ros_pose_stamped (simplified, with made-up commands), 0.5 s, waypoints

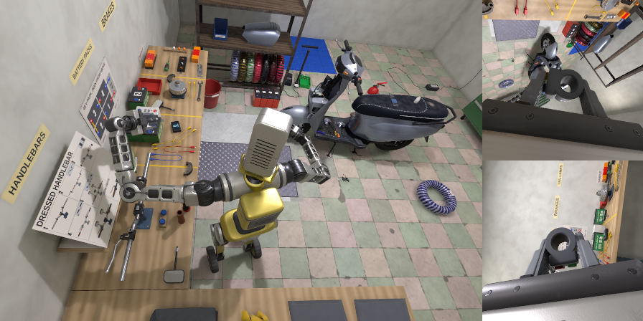R 490 -378 212, 70 67 24, 32 0 -95, 41. L 485 377 415, 49 -67 -57, 76 1 65, 53. Base. Camera -392 323 1353, 49 -27 -83, -31 -94 12
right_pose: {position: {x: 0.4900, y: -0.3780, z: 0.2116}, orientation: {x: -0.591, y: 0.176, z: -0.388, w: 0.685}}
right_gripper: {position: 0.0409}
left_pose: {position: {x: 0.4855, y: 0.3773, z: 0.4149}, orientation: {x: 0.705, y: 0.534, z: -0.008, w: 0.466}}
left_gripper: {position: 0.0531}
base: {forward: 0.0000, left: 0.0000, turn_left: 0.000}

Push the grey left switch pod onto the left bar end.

right_pose: {position: {x: 0.4907, y: -0.3763, z: 0.2117}, orientation: {x: -0.591, y: 0.177, z: -0.388, w: 0.685}}
right_gripper: {position: 0.0011}
left_pose: {position: {x: 0.4846, y: 0.3785, z: 0.4151}, orientation: {x: 0.705, y: 0.534, z: -0.008, w: 0.466}}
left_gripper: {position: 0.0432}
base: {forward: -0.0002, left: 0.0000, turn_left: 0.183}
